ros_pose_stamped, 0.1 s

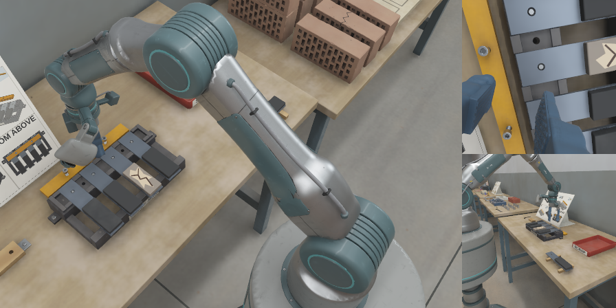R 630 -22 95, -9 3 -100, -82 57 9, 45. Base. Camera 64 423 1093, 24 -51 -83, -85 -52 6
pose: {position: {x: 0.6299, y: -0.0224, z: 0.0952}, orientation: {x: 0.463, y: -0.885, z: -0.032, w: 0.033}}
gripper: {position: 0.0447}
base: {forward: 0.0000, left: 0.0000, turn_left: 0.000}

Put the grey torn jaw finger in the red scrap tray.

pose: {position: {x: 0.5994, y: -0.0204, z: 0.0951}, orientation: {x: 0.286, y: -0.958, z: -0.023, w: 0.020}}
base: {forward: -0.0001, left: -0.0001, turn_left: -0.001}
